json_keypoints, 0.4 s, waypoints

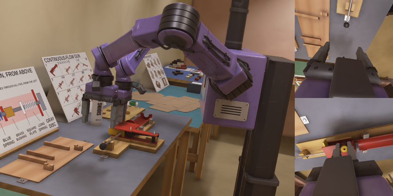R 435 -95 79, -2 0 -100, -20 -98 0, 22. L 460 210 145, -1 -1 -100, -98 19 0, 87. Base. Camera 227 1367 492, 7 -98 -21, -99 -10 12
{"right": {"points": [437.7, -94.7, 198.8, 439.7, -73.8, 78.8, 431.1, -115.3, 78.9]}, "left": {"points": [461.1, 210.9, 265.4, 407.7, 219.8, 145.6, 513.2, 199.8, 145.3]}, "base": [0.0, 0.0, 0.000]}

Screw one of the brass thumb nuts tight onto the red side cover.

{"right": {"points": [435.9, -96.1, 198.6, 447.1, -87.0, 78.2, 418.9, -107.6, 79.1]}, "left": {"points": [461.4, 211.3, 265.3, 408.0, 220.1, 145.5, 513.4, 200.1, 145.1]}, "base": [0.0, 0.0, 0.001]}
